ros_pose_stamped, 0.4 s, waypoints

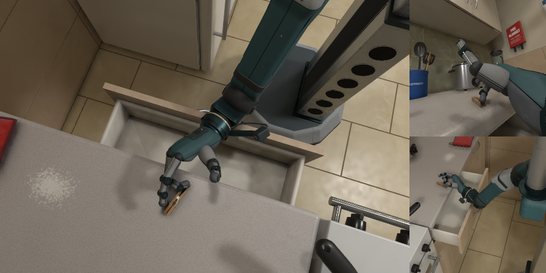R 272 641 923, -10 95 -31, 72 28 63, 0, tips 109 59 54, 21 87 126, 6 33 97. Camera 223 642 1445, 8 -23 -97, -95 -31 0
pose: {position: {x: 0.2717, y: 0.6412, z: 0.9230}, orientation: {x: -0.294, y: -0.753, z: -0.525, w: 0.269}}
gripper: {position: 0.0000}
thumb: {thumb_x: 0.1087, thumb_y: 0.0593, thumb_z: 0.0539}
index: {index_x: 0.0214, index_y: 0.0869, index_z: 0.1257}
middle: {middle_x: 0.0058, middle_y: 0.0332, middle_z: 0.0968}

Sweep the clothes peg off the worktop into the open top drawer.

pose: {position: {x: 0.2710, y: 0.6377, z: 0.9182}, orientation: {x: -0.295, y: -0.753, z: -0.523, w: 0.269}}
gripper: {position: 0.0002}
thumb: {thumb_x: 0.1087, thumb_y: 0.0595, thumb_z: 0.0546}
index: {index_x: 0.0216, index_y: 0.0866, index_z: 0.1257}
middle: {middle_x: 0.0060, middle_y: 0.0284, middle_z: 0.0926}
